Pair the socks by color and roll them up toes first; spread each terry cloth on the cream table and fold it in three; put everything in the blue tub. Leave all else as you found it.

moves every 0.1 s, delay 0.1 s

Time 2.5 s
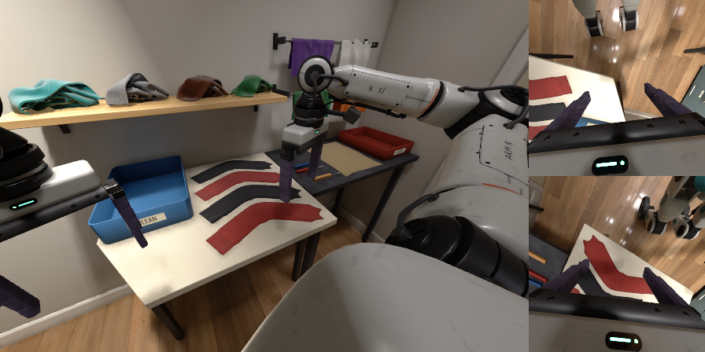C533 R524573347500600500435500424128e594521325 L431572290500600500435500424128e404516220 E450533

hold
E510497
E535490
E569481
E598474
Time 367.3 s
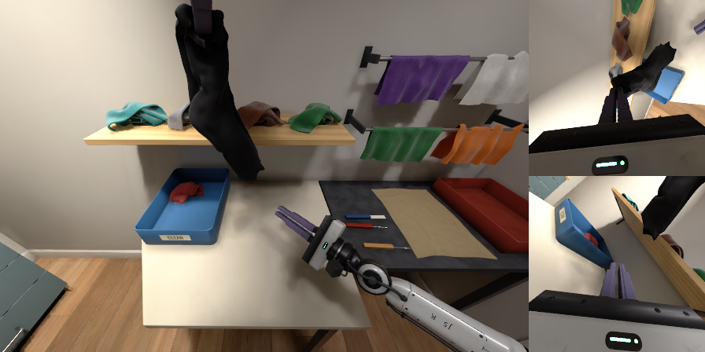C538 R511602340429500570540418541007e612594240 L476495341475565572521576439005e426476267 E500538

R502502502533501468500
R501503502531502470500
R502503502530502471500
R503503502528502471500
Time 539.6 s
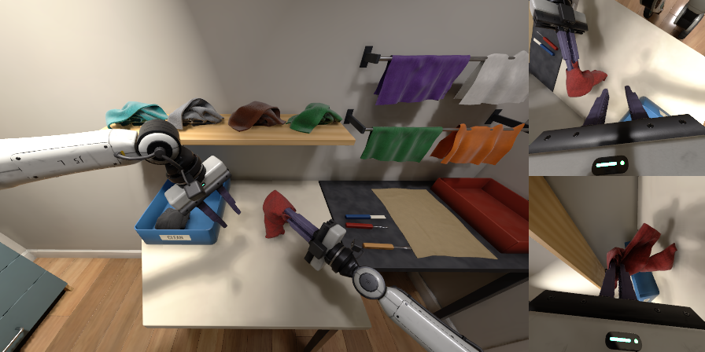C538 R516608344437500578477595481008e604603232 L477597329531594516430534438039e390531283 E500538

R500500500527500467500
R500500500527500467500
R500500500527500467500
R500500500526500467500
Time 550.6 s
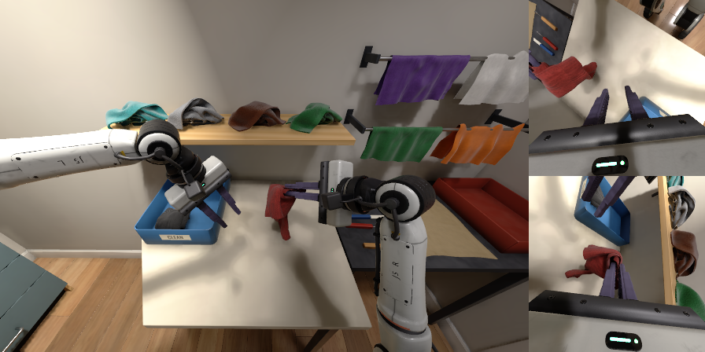C538 R516582342446555564508427568008e560608258 L477597329531594516430534438039e390531283 E500538

R501492499488510502500e507485524
R501492499488511502500e506484524
R501492499487511502500e505482524
R501492499487511502500e503480524
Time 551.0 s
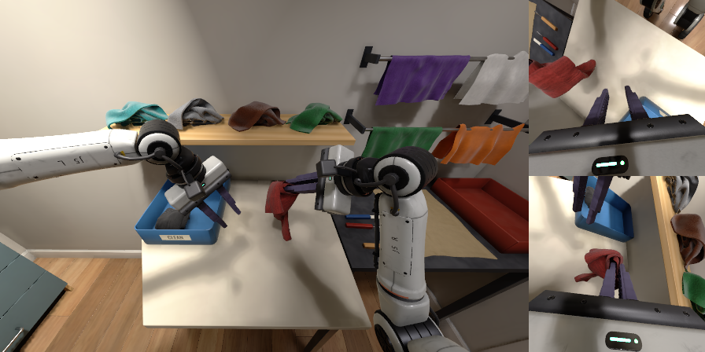C538 R517578341452564560522442579008e563602269 L477597329531594516430534438039e390531283 E500538

R500491499488511502500e504479524
R500491499488511501500e514475525
R500492499488511501500e526469525
R500492498488511502500e530465523
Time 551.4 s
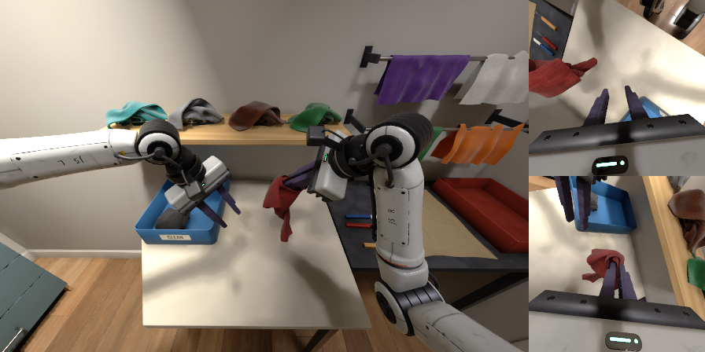C538 R517575341461574554537459583008e567592280 L477597329531594516430534438039e390531283 E500538

R501492498487511502500e526464520
R500491498487511502500e519464518
R499491498488511502500e515466515
R499491497488511502500e511468513
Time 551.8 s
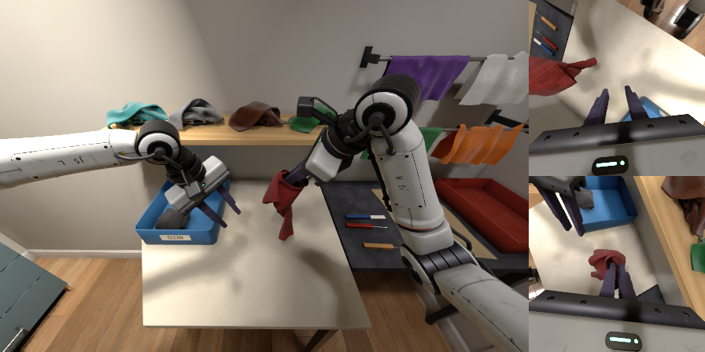C538 R517571340468583545552475582008e578576289 L477597329531594516430534438039e390531283 E500538

R500491497488511502500e508469511
R500491498488511502500e504469510
R499490498488511502500e503472508
R499492498490509502500e501478506
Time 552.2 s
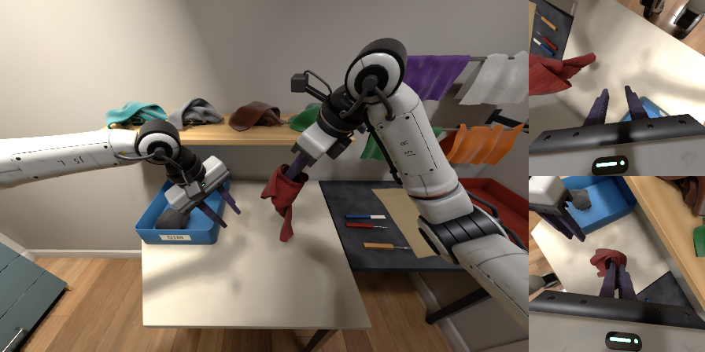C538 R517567339473590535566491575008e581562295 L477597329531594516430534438039e390531283 E500538

R499495499493506501500e502486503
R500497499497503501500
hold
hold
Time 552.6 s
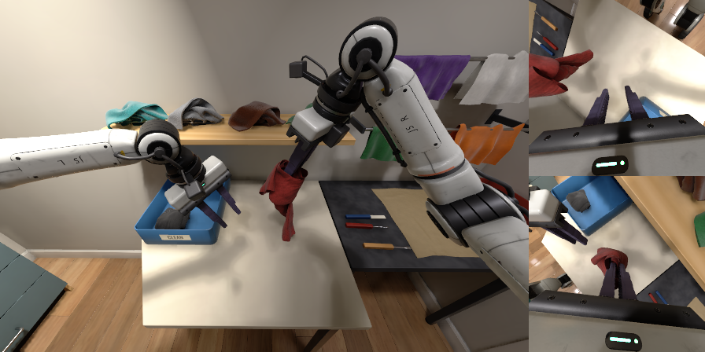C538 R516565339474593527573500569008e582555296 L477597329531594516430534438039e390531283 E500538

R500500500500500500500
hold
hold
hold
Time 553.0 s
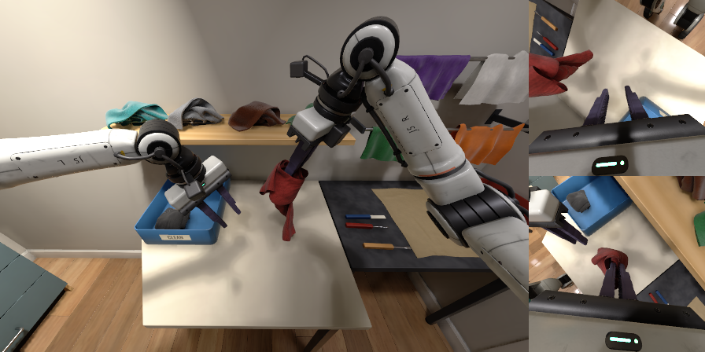C538 R517565338474593527573500568008e582555296 L477597329531594516430534438039e390531283 E500538

hold
hold
hold
hold
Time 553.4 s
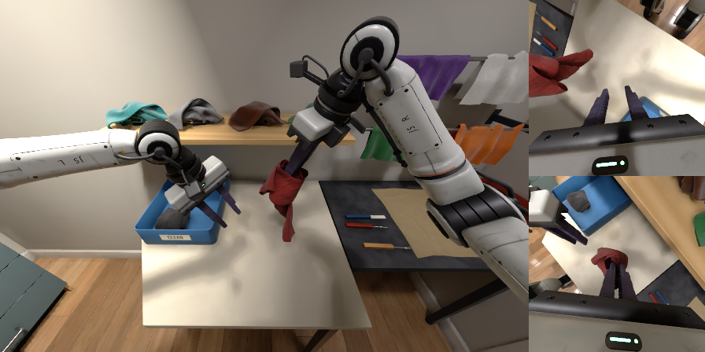C538 R516565338474593527573500569008e582555296 L477597329531594516430534438039e390531283 E500538

hold
hold
hold
hold
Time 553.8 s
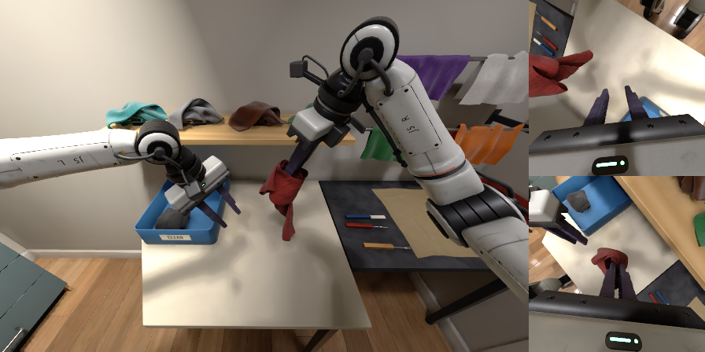C538 R516565338474593527573500569008e582555296 L477597329531594516430534438039e390531283 E500538

hold
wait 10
R499500501500502500500 L501500501502501502504
R499501501500503500500e504495500 L502499502505503504500
R500501501500504500500e507494499 L504498503508506506500
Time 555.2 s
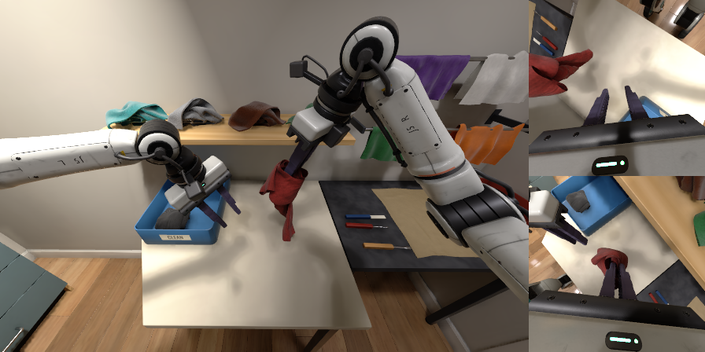C538 R516565339475593528574500568008e582555296 L477597329530594517429534438039e390531283 E500538

R501501500500505500500e506495499 L505497504510507508500
R500501500500505500500e503495500 L506497504511507509500
R500501501500505500500e503495500 L505498504511507509500
R501501501500505501500e506494499 L505497505511507509500
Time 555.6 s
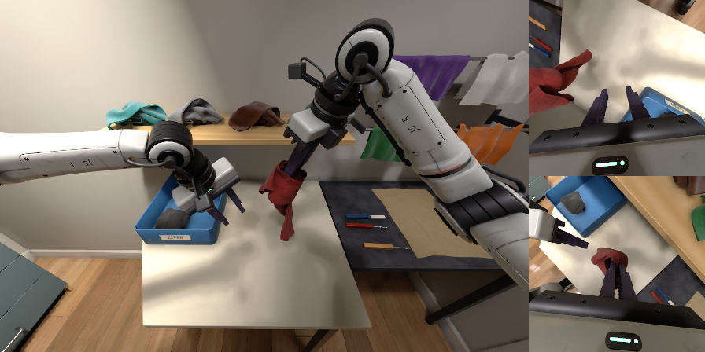C538 R516565339477593529578500563008e584552296 L479596330522594527420533451043e394528286 E500538

R501502501500506501500 L506497504511507509500
R501501501499506500500e503494500 L506497504511507509500
R499501501499505500500 L506497504511508509500
R500501501500505500500e502494500 L505496504511508509500
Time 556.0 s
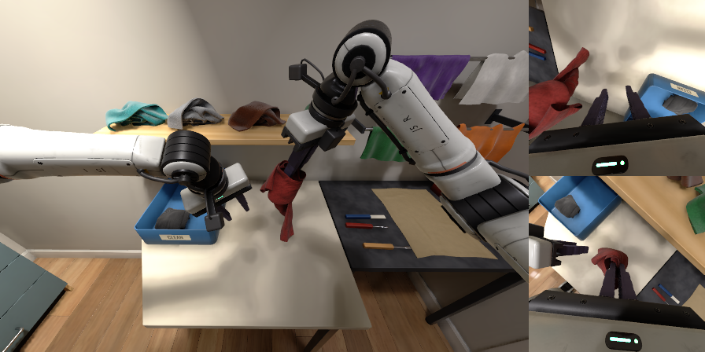C538 R517566339479593531583500556008e585549296 L482595332513590541411529465043e400524289 E500538

R500502500500506500500e505493499 L506496505511507509500
R501501500500506500500 L507496504511507509500
R501501501500505500500e502494500 L507496504511507509500
R500501501500505500500e505493499 L506496504511507509500
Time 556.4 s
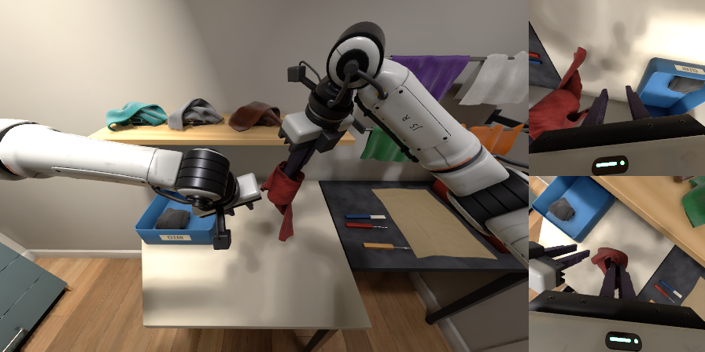C538 R517567340482593532587500549008e586547296 L485593334506583555404520481043e407521292 E500538

R500501501500506500500e505491499 L506496504511507509500
R500501500500506500500 L506496504511507509500
R500501501500505500500e501494500 L507496504511507509500
R500501501500505500500e504492499 L507495504511507509500
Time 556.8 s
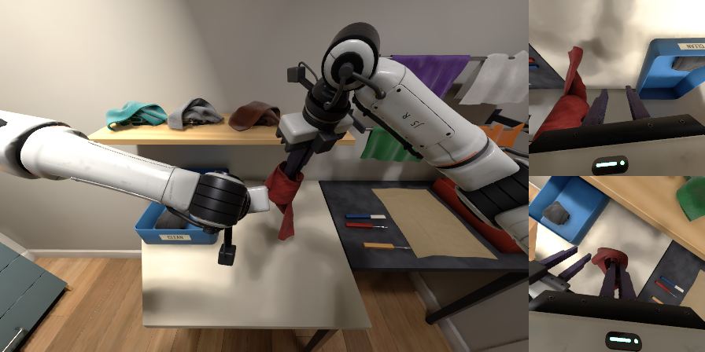C538 R517567340485593534591500541008e588544296 L487591336502573568401509494043e414519294 E500538

R501501501500506501500e503494499 L507495504511507509500
R501501500500505501500 L508495504511508509500
R501502501500505500500e500495500 L508495504511508509500
R500502501500506500500e501491500 L507495503511507509500
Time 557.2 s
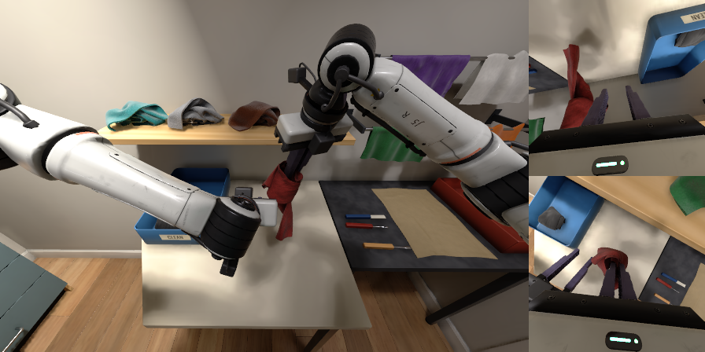C538 R517567340487593535594501534008e588541296 L491589338501561579400495506043e422517296 E500538

R500501500500506500500 L507495503511507509500
R501501500500505500500e500493500 L508495503511507509500
R500501501500505500500e502489499 L508495504511507509500
R501501501500506500500e502490499 L508495503511507509500
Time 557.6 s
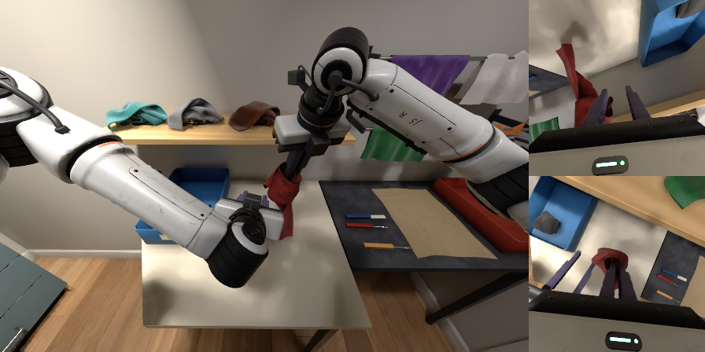C538 R517568340490593536597500526008e589538296 L494587339503547588403479514043e430516297 E500538

R500501500500506500500 L508495503511507509500
R500501500500505500500e499493500 L508495503511507509500
R501502501500505500500e501491499 L508495503511507509500
R501501501500506500500e501492499 L509495502511507509500
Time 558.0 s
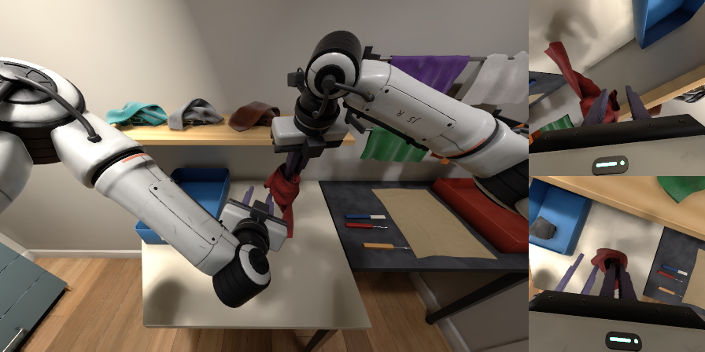C538 R517569341493593537598500518008e588535296 L498585341508532595409463520043e438515298 E500538

R500501501500505500500 L509495502510507509500
R500501500500504500500 L507496502508506507500
R500501500500503500500 L505497501506504505500
L502498500503502503500
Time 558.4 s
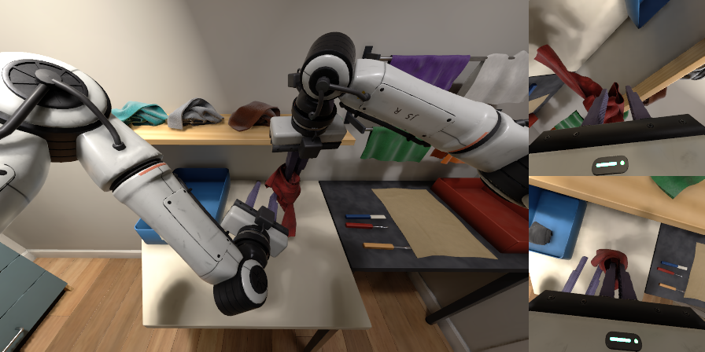C538 R518569341496593537599500510008e588532296 L501582342515519597417449522043e445515297 E500538

hold
hold
hold
hold
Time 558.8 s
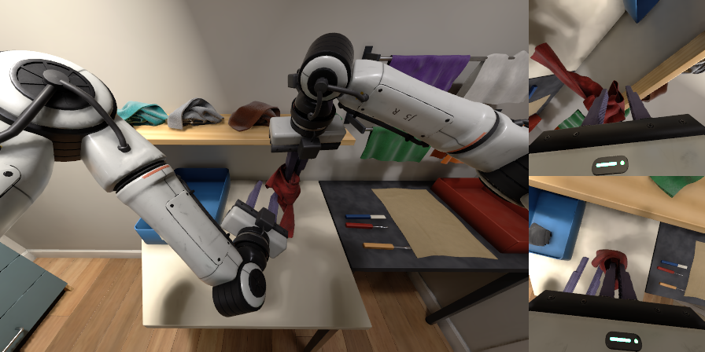C538 R518570341497593537600500509008e588532296 L502582342516516597419446522043e446514297 E500538

hold
hold
hold
hold
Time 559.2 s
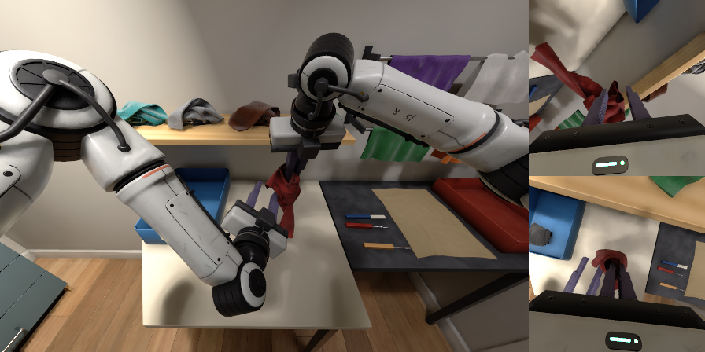C538 R518570341497593537600500509008e588532296 L502582342516516597419446522043e446514297 E500538

hold
hold
hold
hold
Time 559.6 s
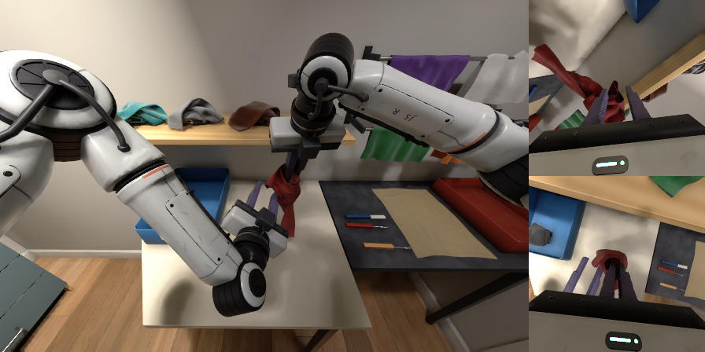C538 R518570341497593537600500509008e588532296 L502582342516516597419446522043e446514297 E500538

hold
hold
hold
hold
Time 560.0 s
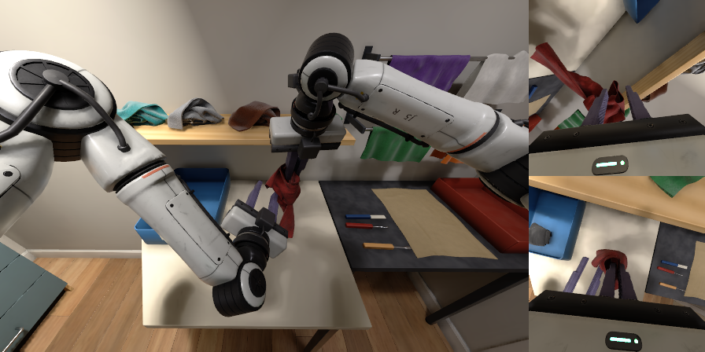C538 R518570341497593537600500509008e588532296 L502582342516516597419446522043e446514297 E500538

hold
hold
hold
hold
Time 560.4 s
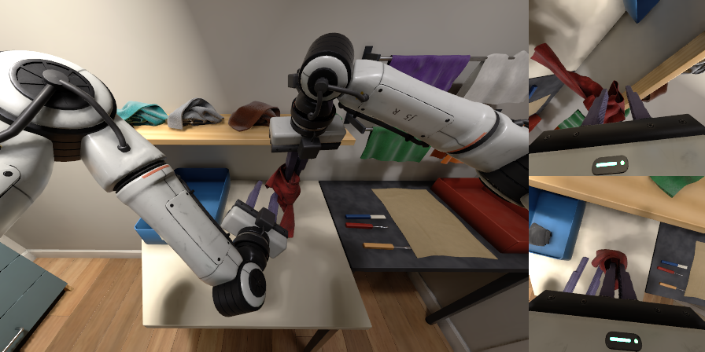C538 R518570341497593537600500509008e588532296 L502582342516516597419446522043e446514297 E500538

hold
hold
hold
L500501503e503497499
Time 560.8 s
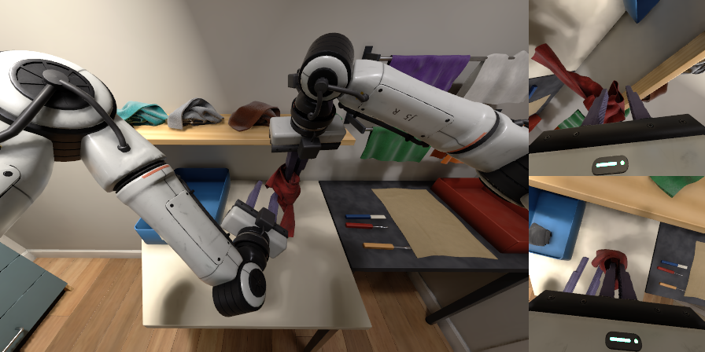C538 R518570341497593537600500509008e588532296 L502582342516516597419446522043e446514297 E500538

L499502507e505495498
L498504511e504495498
L498505514e504496498
L500504515e505497498
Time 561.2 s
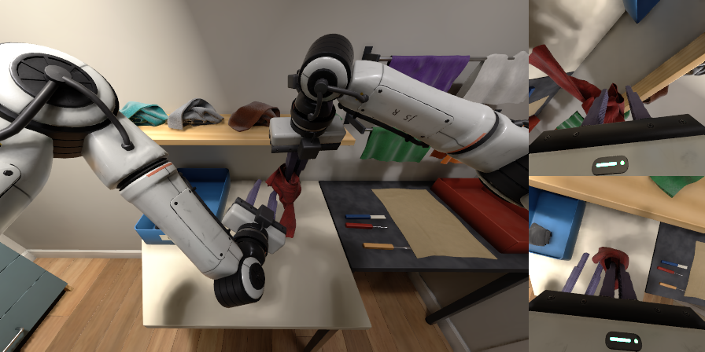C538 R518570341497593537600500509008e588532296 L501583345516516597419446522043e448513296 E500538

L501503515e504497498
L502503515e504499499
L503503514e505500499
L503503511
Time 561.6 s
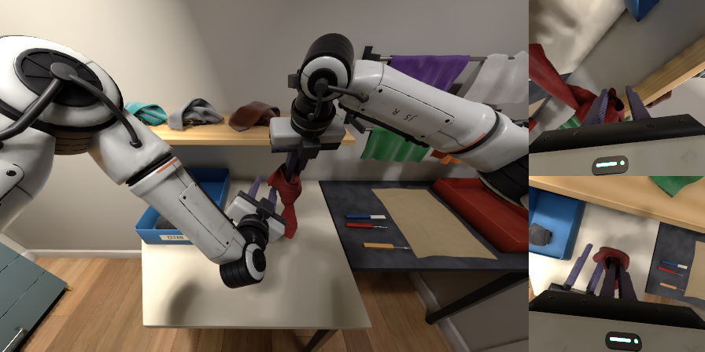C538 R518570341497593537600500509008e588532296 L502585352516516597419446522043e450512296 E500538

L503501508
L502500504
hold
L500501500
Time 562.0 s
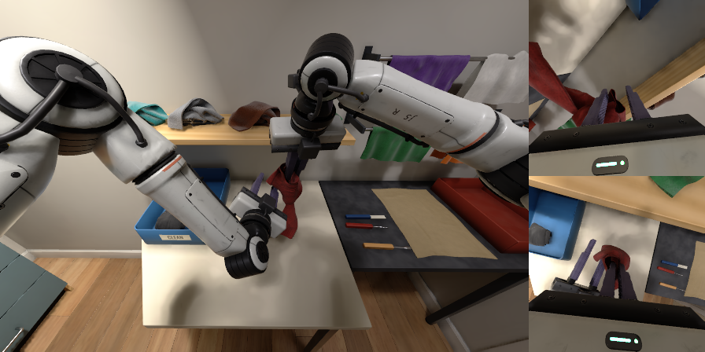C538 R518570341497593537600500509008e588532296 L503585355516516597419446522043e450512296 E500538

hold
hold
hold
hold
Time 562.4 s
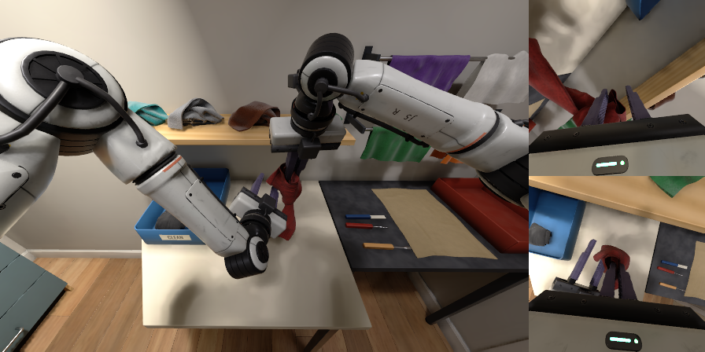C538 R518570341497593537600500509008e588532296 L503585355516516597419446522043e450512296 E500538

hold
hold
L500500500500500500460
L500500500500500500460
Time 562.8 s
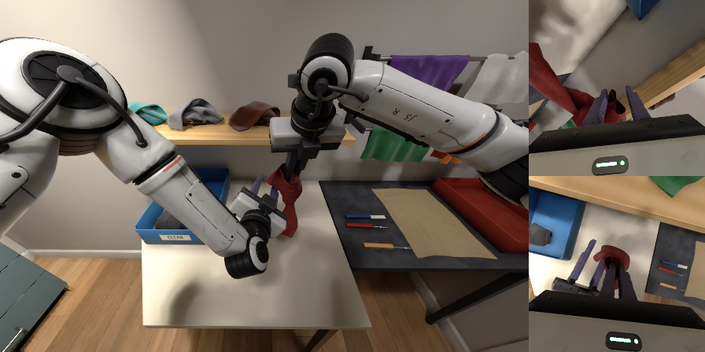C538 R518570341497593537600500509008e588532296 L503585355516516597419446522043e450512296 E500538

L500500500500500500460
hold
L500500500500500500478
hold
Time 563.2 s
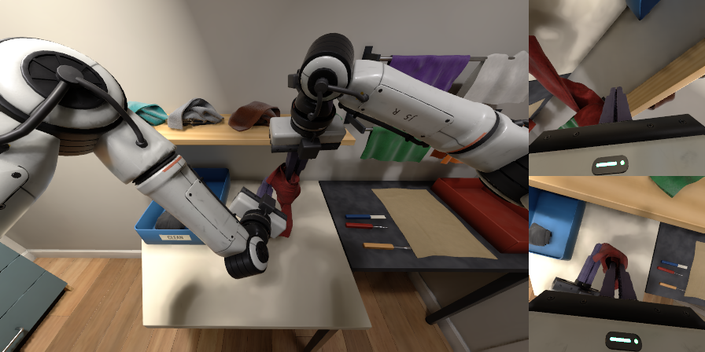C538 R518570341497593537600500509008e588532296 L503585355516516597419446522003e450512296 E500538

hold
hold
hold
hold
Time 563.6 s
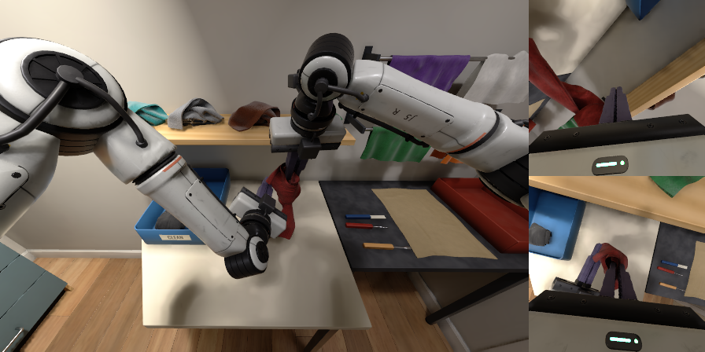C538 R518570341497593537600500509008e588532296 L503585355516516597419446522003e450512296 E500538

hold
hold
hold
hold
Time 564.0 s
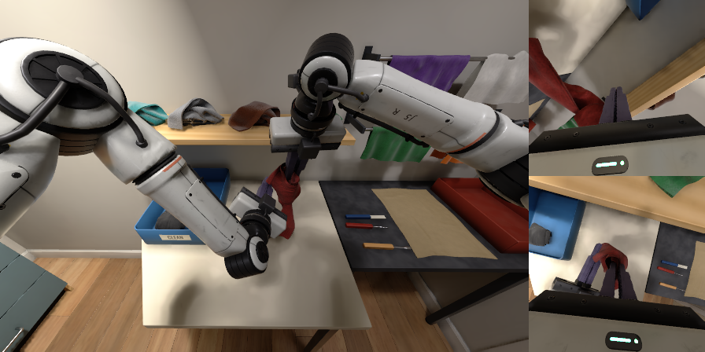C538 R518570341497593537600500509008e588532296 L503585355516516597419446522003e450512296 E500538

hold
hold
hold
hold
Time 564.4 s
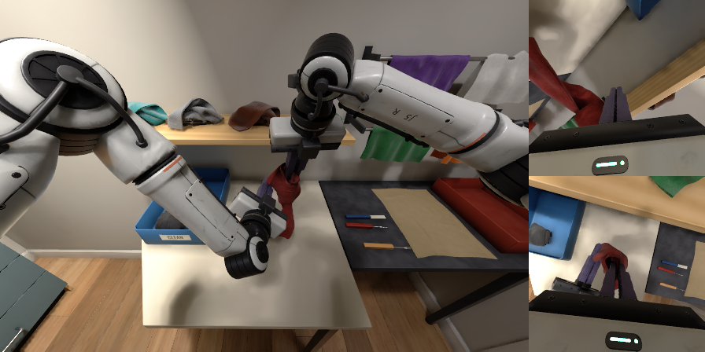C538 R518570341497593537600500509008e588532296 L503585355516516597419446522003e450512296 E500538

hold
hold
hold
hold
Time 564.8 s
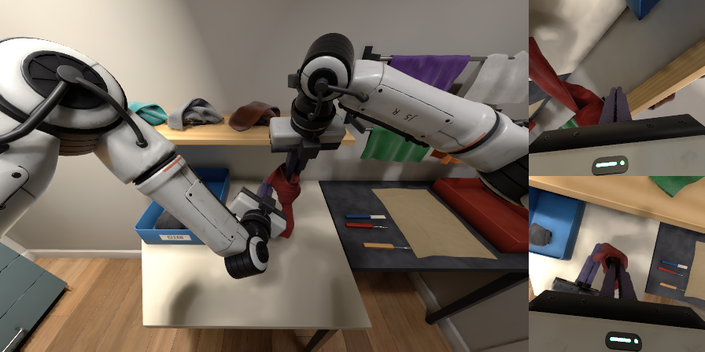C538 R518570341497593537600500509008e588532296 L503585355516516597419446522003e450512296 E500538

L500501500
L500503500
L499504501e504502500
L499505501e506501499
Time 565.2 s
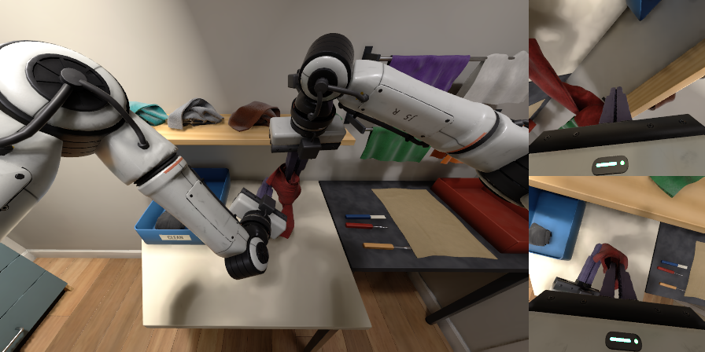C538 R518570341497593537600500509008e588532296 L503586355516516597419446522003e451513296 E500538

L500505501e507502499
L500505501e505502500
L499506501500500500500e505502500
L499506501e505503500
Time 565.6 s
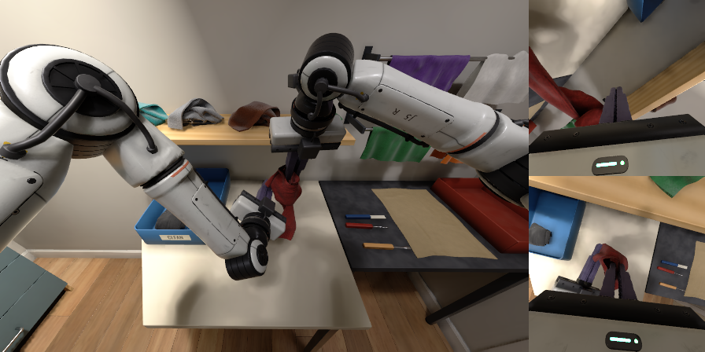C538 R518570341497593537600500509008e588532296 L503589356516516597419446522003e453513296 E500538

L500506501e504503500
L500506501e504503500
L499506501e504503500
L499505501e504503500
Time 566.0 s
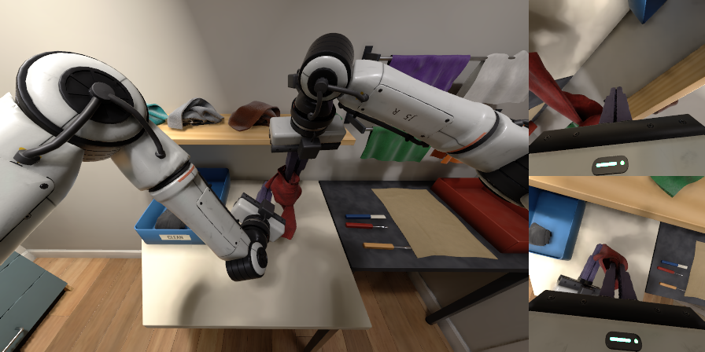C538 R518570341497593537600500509008e588532296 L503591356516516597419446522003e455514296 E500538

L499506501e502503501
L499506501e502504501
L500505501
L501504500
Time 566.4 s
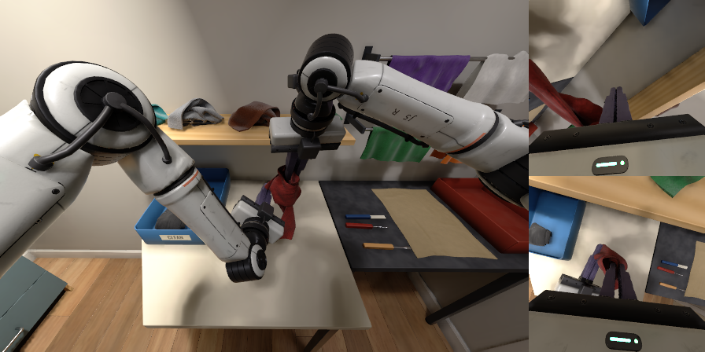C538 R517570341497593537600500510008e588532296 L502593357516516597419446522003e456516296 E500538

L500503500
hold
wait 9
R501498499
R501496499
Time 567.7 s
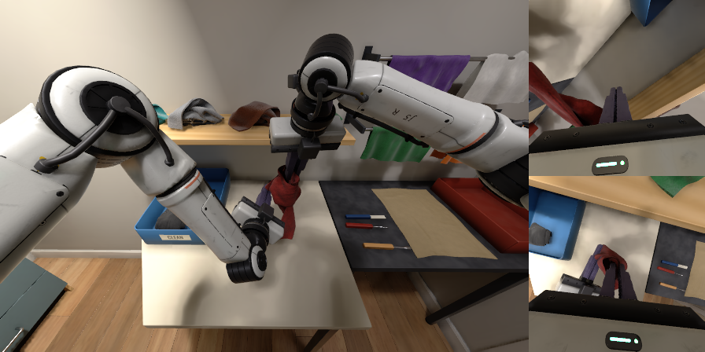C538 R517570341497593537600500510008e588532296 L502594357516516597419446522003e457517296 E500538

R501495499
R501494498e501494499
R501494498e502490498
R501494498e504489497
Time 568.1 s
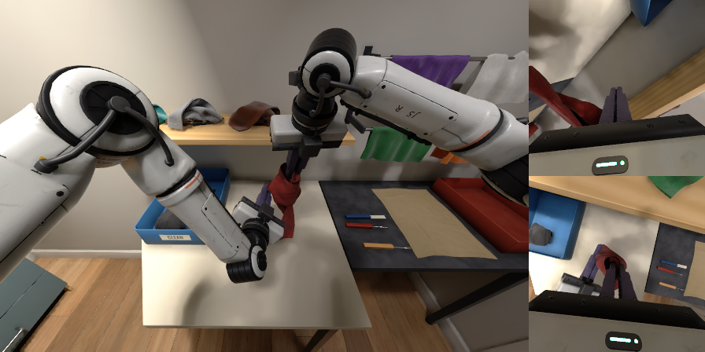C538 R518568340496593537600500510008e588531295 L502594357516516597419446522003e457517296 E500538

R502494498500501500500e503488497
R502493498e502492498
R502494498e501496499
R502494498e500495499 L499502500499499500500
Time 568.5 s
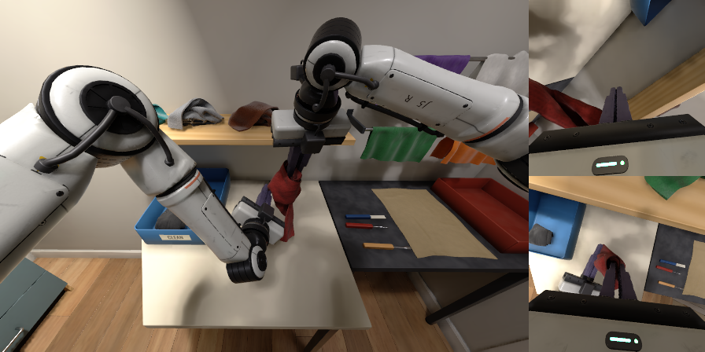C538 R518566340496593537600500509008e589527295 L503594357516516597419446522003e457517296 E500538

R502493498
R502493498
R502493498
R502493498 L499502501
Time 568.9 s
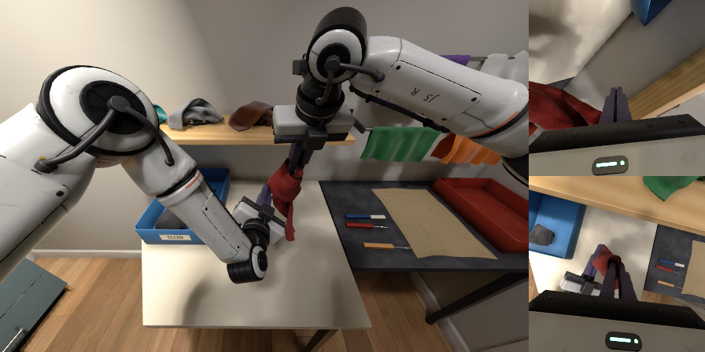C538 R519564339496593537600500509008e590525294 L503594357516516597419446522003e457517296 E500538

R502493497
R502493497
R502493498e502494498
Re502491497
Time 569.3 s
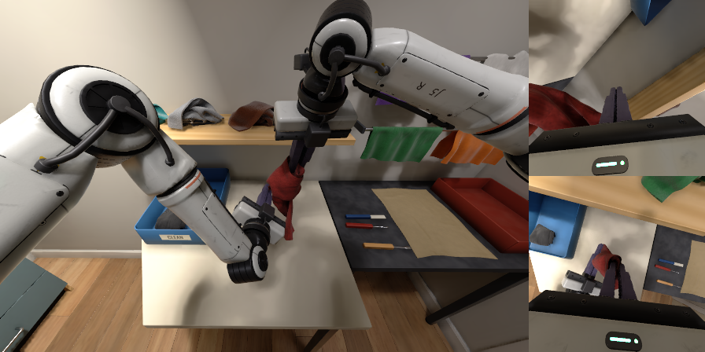C538 R519562338496593537600500509008e590524294 L503594357516515597419446522003e457517296 E500538

R502496499
hold
hold
hold
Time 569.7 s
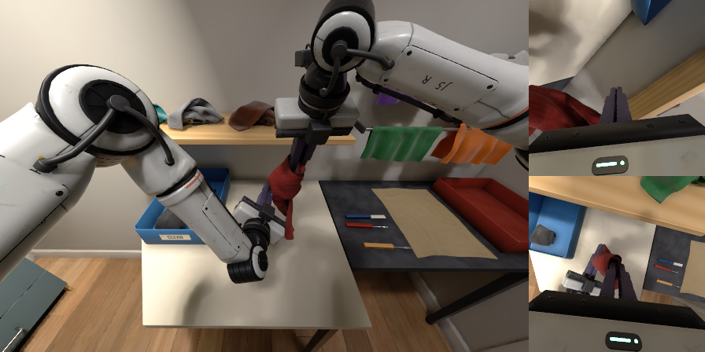C538 R519561338496593537600500509008e590522293 L503593356516515597419446522003e457517296 E500538

hold
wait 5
R501497498
R502496498
R502494498
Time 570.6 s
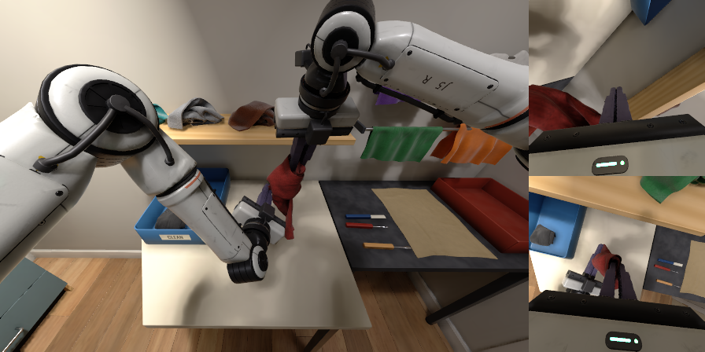C538 R519561338496593537600500509008e590522293 L503593356516515597419446522003e457517296 E500538

R502494498
R502494498
R502494497
R503493497
